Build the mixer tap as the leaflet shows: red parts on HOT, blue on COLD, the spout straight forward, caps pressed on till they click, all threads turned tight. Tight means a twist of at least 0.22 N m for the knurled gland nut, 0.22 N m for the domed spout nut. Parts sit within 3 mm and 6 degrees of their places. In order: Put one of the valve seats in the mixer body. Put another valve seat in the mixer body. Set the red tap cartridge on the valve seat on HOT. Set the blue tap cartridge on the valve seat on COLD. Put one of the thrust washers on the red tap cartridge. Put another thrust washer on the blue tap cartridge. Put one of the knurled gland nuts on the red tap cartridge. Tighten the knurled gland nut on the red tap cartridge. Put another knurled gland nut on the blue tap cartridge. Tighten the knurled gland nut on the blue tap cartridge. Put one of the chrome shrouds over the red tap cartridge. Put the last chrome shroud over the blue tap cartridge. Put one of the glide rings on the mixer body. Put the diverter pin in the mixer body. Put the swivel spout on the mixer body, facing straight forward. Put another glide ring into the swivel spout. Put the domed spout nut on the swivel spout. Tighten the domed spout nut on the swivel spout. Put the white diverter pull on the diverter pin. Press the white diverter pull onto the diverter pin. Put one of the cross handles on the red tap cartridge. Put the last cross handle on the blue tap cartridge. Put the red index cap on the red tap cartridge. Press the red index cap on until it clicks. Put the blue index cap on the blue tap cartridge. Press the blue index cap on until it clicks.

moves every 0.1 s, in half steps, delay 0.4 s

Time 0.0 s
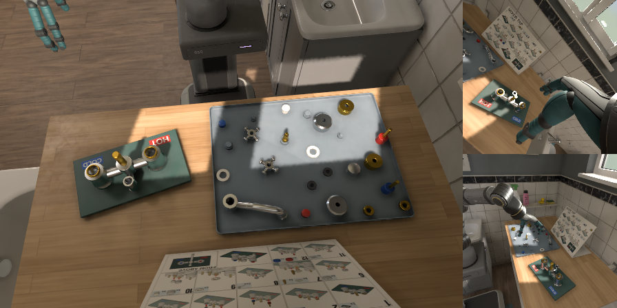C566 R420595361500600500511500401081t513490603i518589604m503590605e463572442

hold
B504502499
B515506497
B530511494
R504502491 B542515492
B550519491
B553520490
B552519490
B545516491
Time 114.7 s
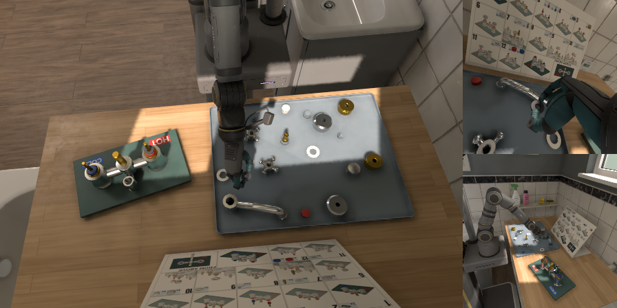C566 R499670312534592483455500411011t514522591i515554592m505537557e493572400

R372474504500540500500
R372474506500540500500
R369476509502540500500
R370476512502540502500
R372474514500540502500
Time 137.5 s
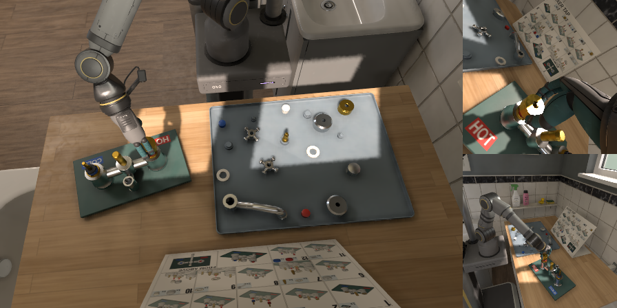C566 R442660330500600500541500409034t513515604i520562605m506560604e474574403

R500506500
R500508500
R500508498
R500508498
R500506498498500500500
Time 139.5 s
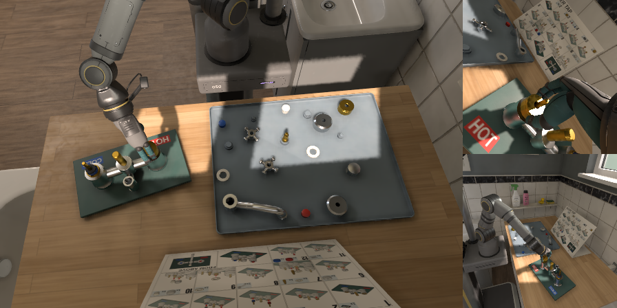C566 R442665330501600499541498409034t512515604i520562605m506560604e471576402

hold
hold
hold
hold
R500500498502546500500
R500502498503590503500t504519496m500494499
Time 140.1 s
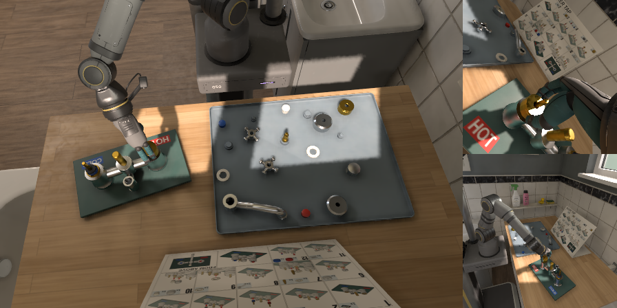C566 R442665330501600498542498409034t512515604i520562605m506560604e471576402

R502500498503606503500
R502502498504596501500t503518496
R500502498502586500500i498490498m500495499
R500502498500576500500
R503502497500566502500
R503502497500558502500e545500482
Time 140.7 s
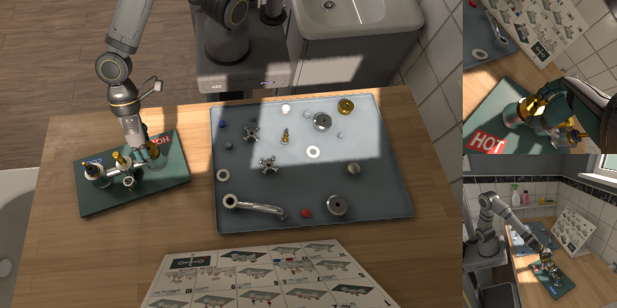C566 R442665330500600500495500400034t512514604i520562605m506560605e480572406

R501502496500554500500
R501502496500552500500t505518496m500496499
R501504496500562500500e562512461
R499502494502580502500
R499500494502598502500
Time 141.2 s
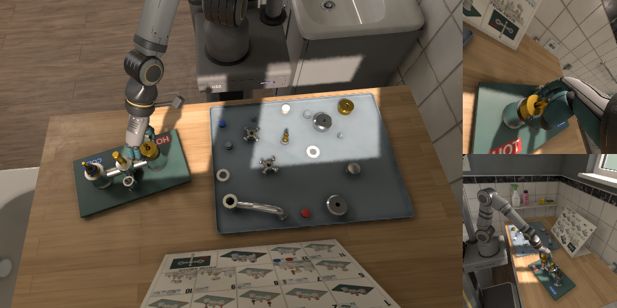C566 R442665330500600501445501416034t511514604i519561605m506560605e489571405

R499500494501614504500
R499500494499626504500
R500500492499634504500
R500500492500636502500t506518497i500492499
R498500491500636502500
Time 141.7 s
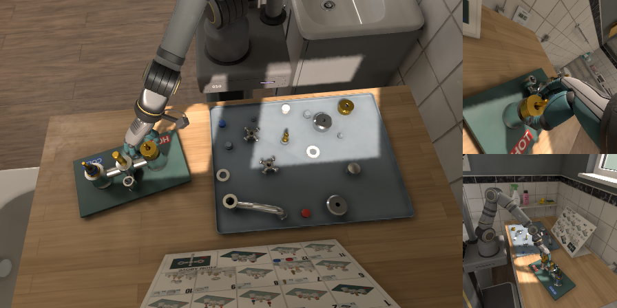C566 R442665331501600501412502452034t511514604i519561605m506560605e502574397

R498502491500634502500t507515498i500493499m500496499
R496502491500634500500t503505500i499497500m500498500
R495502493500630500500t501499500i499500500m500499500
R495502493500594498500t501498500i499500500m500500499
R499502496500544498500t500497500i500501499m500500499
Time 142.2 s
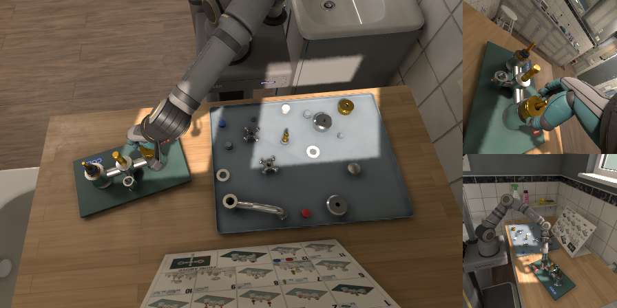C566 R442665331500600500418500558034t510514604i519561605m505561605e512595373

R502502498500472498500t500497500i500502499m500500499
R502502498500414500500t500496500i500504500m500501500
R502500498500376500500i500504500
R500498500500362500500i500502500
R500498500500358500500
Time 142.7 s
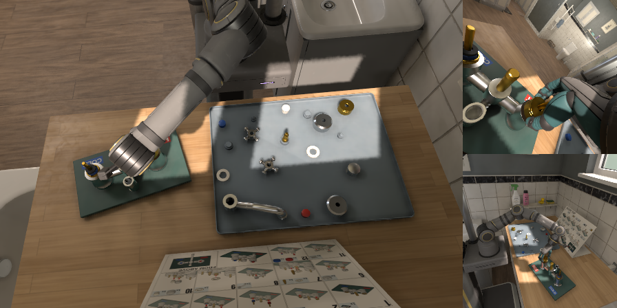C566 R442665330500600500474500597040t510512604i519563605m506565605e502604364

R500500502500356500500t501500500m500502500
R500502500500356500500t502501500i501501500
R502502500500360500500
R502502500498378500500
R502502500498398500500
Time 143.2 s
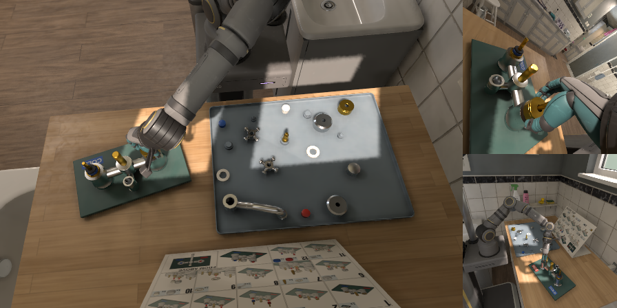C566 R442665330500600500407500536045t510509604i519567605m506566605e513587381

R500502500498412500500t501501500
R500498498498422500500
R498496498498434500500
R498494500498442500500
R498494500500448500500e458498523
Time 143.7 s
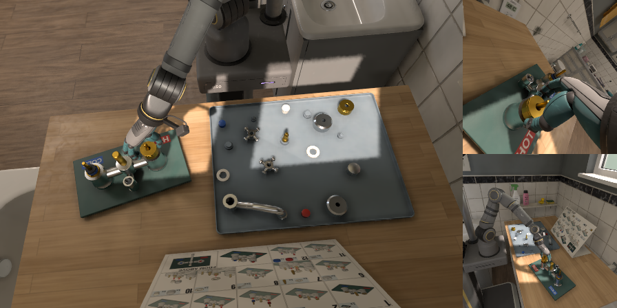C566 R442666330500600501417501445046t512510604i520567605m506568605e498573399

R500494500498448500500
R503496497498446500500
R500498498498430500500
R499498496498410500500
R499498496498390500500
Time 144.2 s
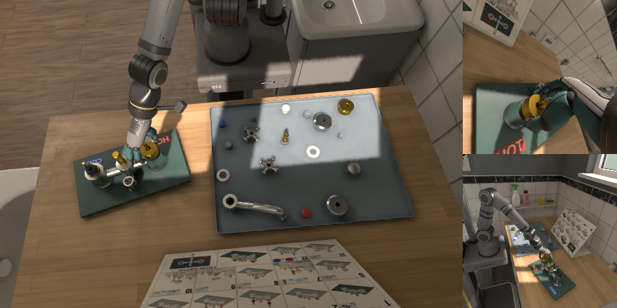C566 R442666330500600501452501412045t513510604i520567605m506568605e485571406

R499498496498376500500
R498500500500366500500
R498500502500360498500
R498502502500358498500
R498502502502358498500
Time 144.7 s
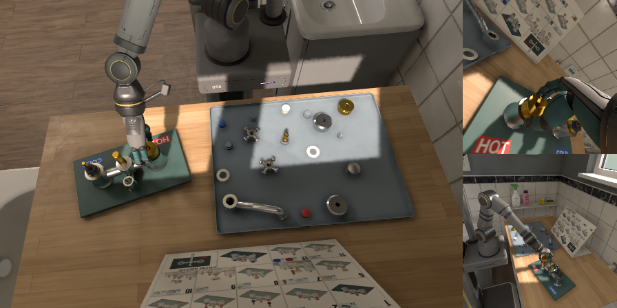C566 R442666330500600500514501401045t513510604i520567605m506568605e475574403

R497502503502358500500t500505500i500496500m500496500
R500502502502360500500i500495500m500495500
R500502502502378500500t500505500m500495500
R498502502504422501500t500504500i500501500m500495500
Rt500504500m500501500
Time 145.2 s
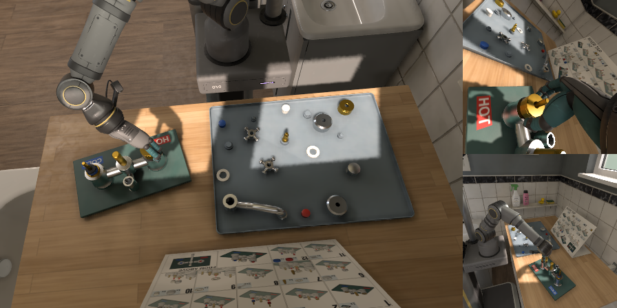C566 R442665330500600499594500465045t513510604i520567605m506568605e460587389

Rt500504500
Rt500503500i500497500m500497499
Rt501508498i500493499m500492498
R500500500500518502500t501513497i499490499m500488497
R498500500500562502500t501514497
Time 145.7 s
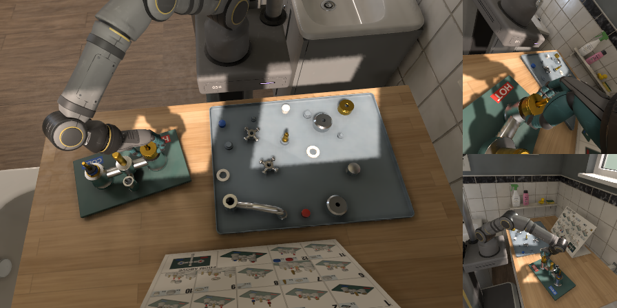C566 R442666330501600500595499532038t513516604i520567605m505565606e458596381

R498500502500606502500t502515497
R498500500500634500500
R498500500500642500500
R498500500500644500500
R500500500500642500500
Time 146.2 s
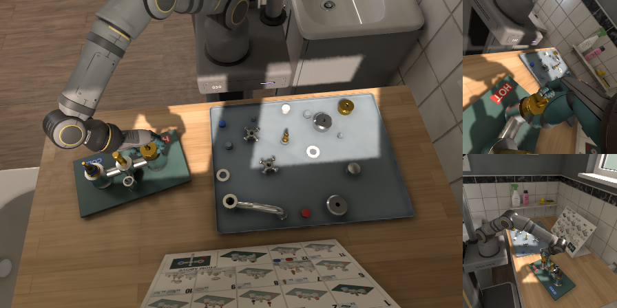C566 R442666330500600500599500511035t512517604i520565605m505564605e459592386

R500500498500642500500
R500500498500638500500
R500500498500628500500t500517496m500494498
R500502498500618502500
R500502498500596502500
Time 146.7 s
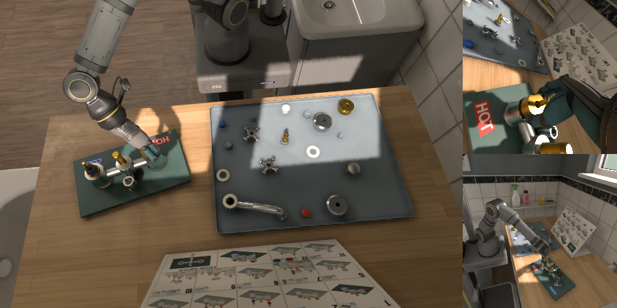C566 R442666330500600501556501417034t513516604i520564605m506562605e471577400

R501500496500574502500
R499500496500556502500
R499502496500550500500e540500485
R499502494500548500500t503517497m499493499
R499502494500552500500
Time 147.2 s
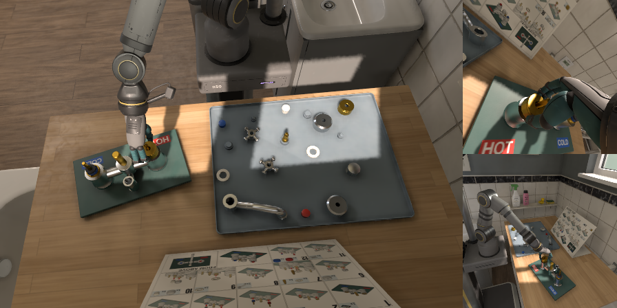C566 R442666331500600501469501405034t512516604i520564605m506562605e483571407

R499502496502562502500e568510460
R497502495501572504500
R497500495503580505500t505518496
R497500495503596505500
R497500493502616502500
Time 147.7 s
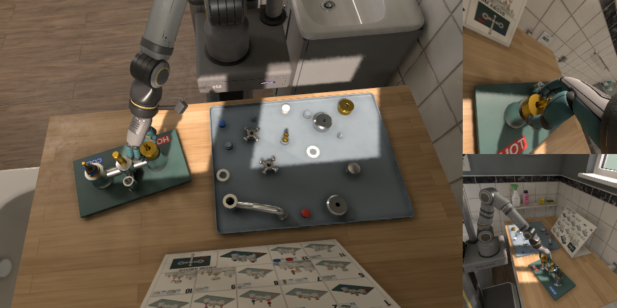C566 R442666331502600500434501425034t511516604i520563605m505562605e493572402

R497500493501632504500
R497500493502640502500
R497500493503642503500
R495500493504642501500t505516497i500496500m500495499
R495500495504640501500t503507499i500498500m500498499
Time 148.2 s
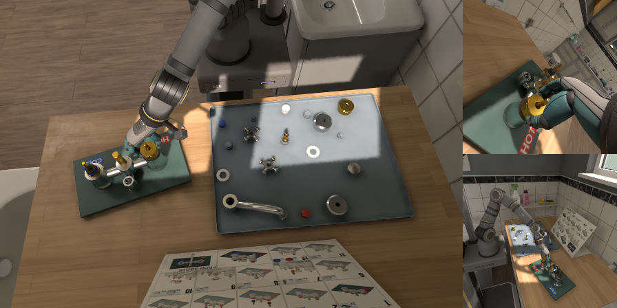C566 R442666331501600500401501488035t512515604i520563605m505561605e514583386

R495502495502638500500t501499500i500500499m500499500
R497502497502606500500t502498500i500501500m500500499
Rt502498500i500502500m500500499
R502500498502486498500t501498500i500503500m500500499
R502498500502422498500t500496500i500504500m500502500
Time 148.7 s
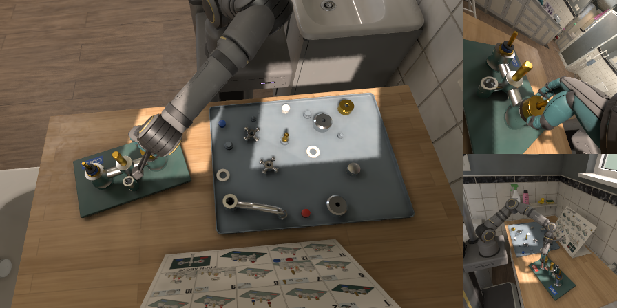C566 R442666330500600499444501583036t509515604i520563605m504563606e508603366

R502498500500380500500i500502500
R500498502500364500500
R500498502502358500500m500502500
R500498502502358500500t501500500m501502500
R500500500502356502500i500501500m501501500
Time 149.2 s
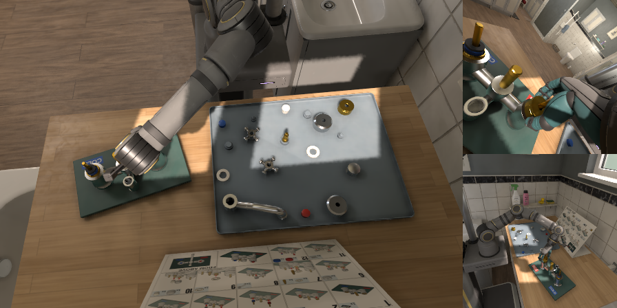C566 R442666330500600500450500587043t511511604i520567605m504566605e510601368

R500500500500358502500t502501500
R502502500500374502500t501501500
R502502500500396500500
R500502500500412500500
R498500500500422500500
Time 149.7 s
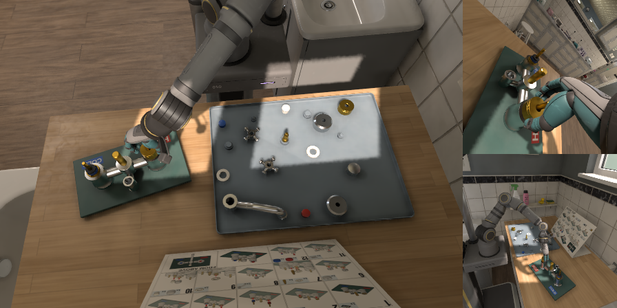C566 R442666330501600500400501497046t512509604i520567605m505568605e512581388

R498496500500432500500
R498494500498440500500
R498494500498446500500e450496530
R498494500498450500500
R500496498500450500500
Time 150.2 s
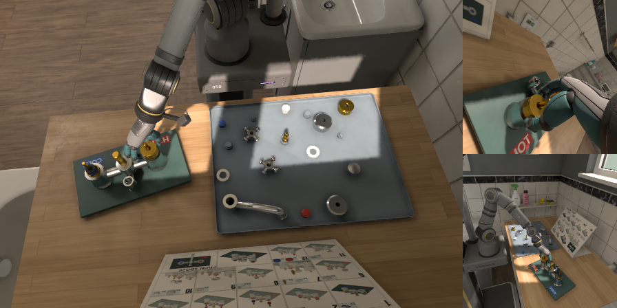C566 R442667330500600501430501429046t512510604i520568605m505568605e492572402

R500498498500438500500
R500500498500416500500
R499498496498394500500
R499498496498376498500
R498498498498366498500
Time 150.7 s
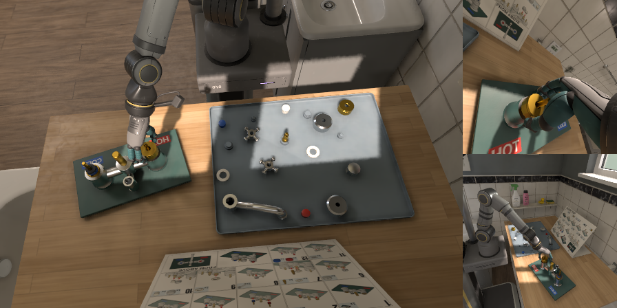C566 R442666331500600501463501407046t512510604i520568605m505568605e483571407

R498500502500360498500
R498502502500360498500
R498502502502358498500
R497504503502358500500t500503500i500497500m500497500
R499502504502358500500t500505500i500495500m500495500
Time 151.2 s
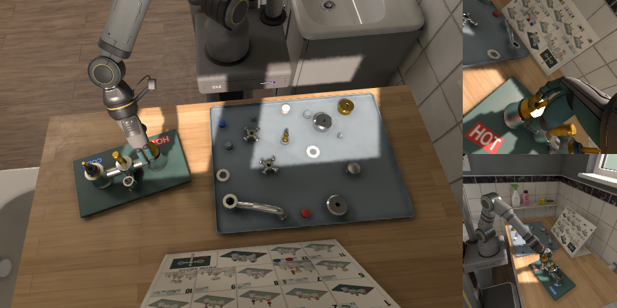C566 R442666330499600500548500412046t512510604i520568605m505568605e470578398

R500502502502368500500t500505500m500495500
R498502502502408500500t500505500i500501500m500501500
Rt500504500m500501500
Rt500504500
R500500502502498500500t500504500
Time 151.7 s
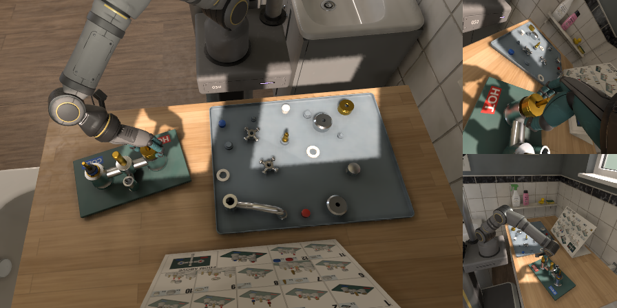C566 R442666330500600499600500502040t513513604i520566605m505565605e459593384

R500500500t500501500i500498500m500498500
Rt501507499i500495500m500495499
Rt501513497i500493499m500492498
R500500500500508500500t501510498i500495500m500494499
R500500500500548500500t501511498i499494500m500493499
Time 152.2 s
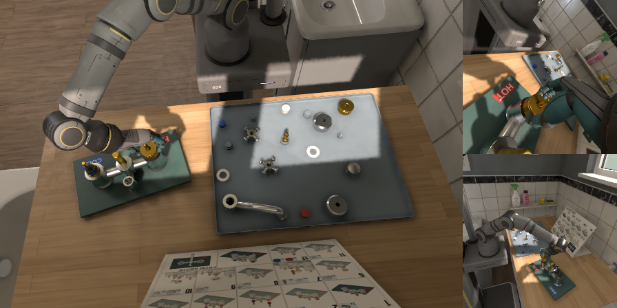C566 R442666330500600500595500531038t512517605i520568605m505567606e459596381

R500500500500594502500
R500500500500626500500
R500500500500638500500i499494499
R500500498500642500500t501514497i499493499m500493498
R500500498500642500500t502515496
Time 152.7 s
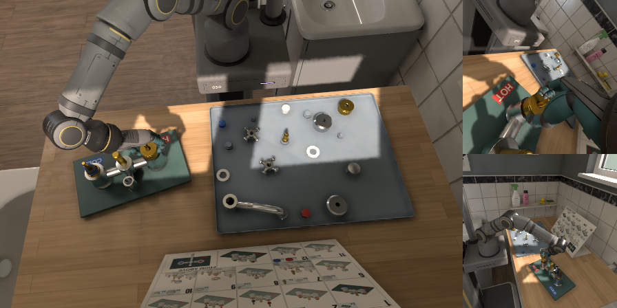C566 R442666330500600500599500516036t512518604i520566605m505566605e459592385

R500500498500640500500t502517496i499493499m500493498
R500500498500638500500
R500500498500630502500m500495499
R500500498500622502500
R501500496500604502500
